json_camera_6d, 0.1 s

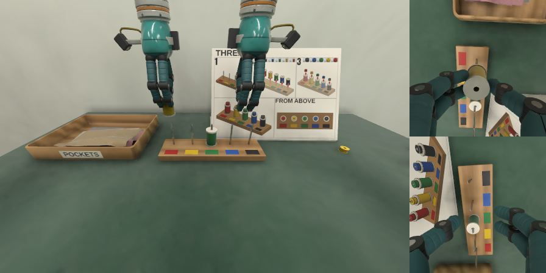R 89 -87 322, -1 84 54, -1 54 -84, 44, tips 0 -31 146, 12 30 147, -12 30 147. L -93 -95 340, 1 85 53, 1 -53 85, 22, tips 0 20 145, 12 -20 147, -12 -19 146. Base. Head 3 32. Camera 257, 0 -85 -53
{"right": {"position": [0.089, -0.087, 0.322], "rotation": [1.000, 0.013, -0.001, -0.008, 0.540, -0.842], "gripper": 0.044, "thumb": [0.000, -0.031, 0.146], "index": [0.012, 0.030, 0.147], "middle": [-0.012, 0.030, 0.147]}, "left": {"position": [-0.093, -0.095, 0.340], "rotation": [-1.000, 0.004, 0.017, 0.013, -0.531, 0.848], "gripper": 0.022, "thumb": [0.000, 0.020, 0.145], "index": [0.012, -0.020, 0.147], "middle": [-0.012, -0.019, 0.146]}, "base": [0.000, 0.000, 0.000], "head": [0.054, 0.560]}

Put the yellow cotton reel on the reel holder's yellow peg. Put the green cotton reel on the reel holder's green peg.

{"right": {"position": [0.103, -0.091, 0.323], "rotation": [1.000, 0.013, -0.001, -0.008, 0.540, -0.842], "gripper": 0.044, "thumb": [0.000, -0.031, 0.146], "index": [0.012, 0.030, 0.147], "middle": [-0.012, 0.030, 0.147]}, "left": {"position": [-0.066, -0.090, 0.341], "rotation": [-1.000, 0.005, 0.017, 0.012, -0.532, 0.847], "gripper": 0.008, "thumb": [0.000, 0.007, 0.141], "index": [0.012, -0.008, 0.143], "middle": [-0.012, -0.010, 0.143]}, "base": [0.000, 0.000, 0.000], "head": [0.054, 0.560]}
